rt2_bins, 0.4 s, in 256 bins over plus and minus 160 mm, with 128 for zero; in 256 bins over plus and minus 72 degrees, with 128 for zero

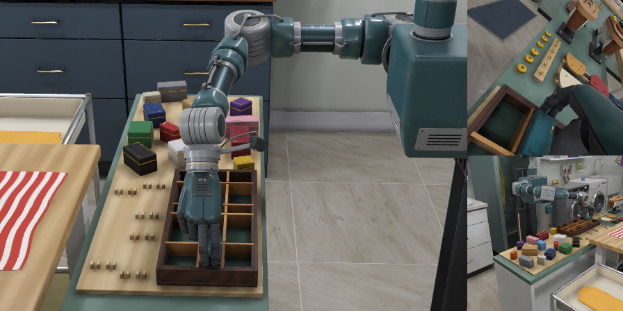R 466 235 870, -2 -1 -100, 1 100 -1, 68, tips 15 4 124, 24 86 125, 7 86 125, -10 43 55, -22 41 51. Base. Camera 411 1326 1647, 1 -88 -47, -100 -2 1

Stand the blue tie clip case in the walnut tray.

0 141 84 159 128 128 103 38 128 124 128 128 134 128 128 134 128 128 126 134 128 126 133 128 128 128
